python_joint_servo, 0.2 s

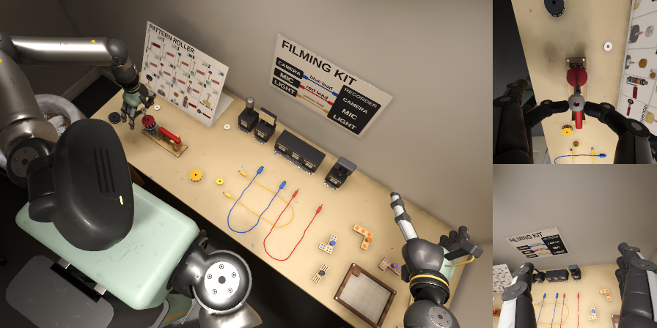R joints 87 133 -58 128 -42 20 -154, 399 -536 600, 92 9 -39, 2 -98 -20, 126, tips 0 -75 145, 23 74 147, 0 74 147, -23 74 147. L joints 107 66 -125 111 -69 -1 -58, 446 385 191, 0 0 -100, 98 -19 0, 19, tips 0 21 129, 23 -78 145, 0 -16 131, -23 -78 145. Torso joints 857. Base. Camera 64 -264 1217, 36 17 -92, 52 -86 4
right.servo_j([1.524, 2.315, -1.011, 2.234, -0.725, 0.347, -2.693])
right.gripper.move(0.126)
right.move_thumb(0.000, -0.075, 0.145)
right.move_index(0.023, 0.074, 0.147)
right.move_middle(0.000, 0.074, 0.147)
right.move_ring(-0.023, 0.074, 0.147)
left.servo_j([1.860, 1.155, -2.177, 1.943, -1.212, -0.015, -1.013])
left.gripper.move(0.019)
left.move_thumb(0.000, 0.021, 0.129)
left.move_index(0.023, -0.078, 0.145)
left.move_middle(0.000, -0.016, 0.131)
left.move_ring(-0.023, -0.078, 0.145)
torso.move(0.857)
base.move(0.000, 0.000, 0.000)

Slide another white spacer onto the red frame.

left.servo_j([1.858, 1.155, -2.177, 1.940, -1.210, -0.016, -1.016])
left.gripper.move(0.005)
left.move_thumb(0.000, 0.015, 0.126)
left.move_index(0.023, -0.079, 0.144)
left.move_middle(0.000, -0.007, 0.126)
